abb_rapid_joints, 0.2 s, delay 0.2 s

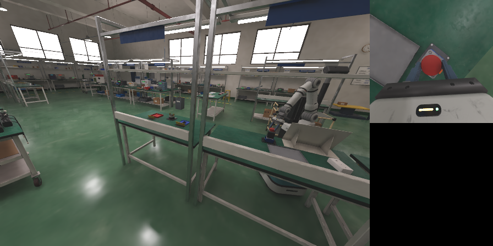R joints 71 18 128 1 13 -1, 218 -453 963, 12 -34 -93, -94 -33 0, 53. Torso joints 518. Base. Camera 1557 -1317 1492, -93 -8 -37, -10 99 3
MoveAbsJ [70.8,18.3,127.6,0.6,13.0,-0.7], vmax, fine, tool0;
g_MoveTo 53.0;
Set_torso [517.6];
Set_base [0.0,0.0,0.0];

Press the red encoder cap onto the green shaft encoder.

MoveAbsJ [70.8,20.0,127.3,0.9,12.0,-1.0], vmax, fine, tool0;
g_MoveTo 43.6;
Set_base [0.1,0.0,0.0];
